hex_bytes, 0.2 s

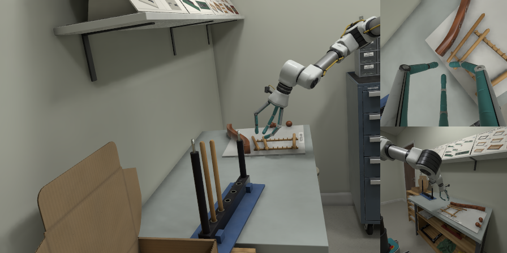R 248 456 1464, -45 87 20, 89 44 7, 34, tips 0 -23 200, 20 12 199, -20 12 200. Base. Camera 560, -4 25 97, 99 14 0

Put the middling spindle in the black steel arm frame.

A898818836E577B96ACE6800800800800800800800800800800800800
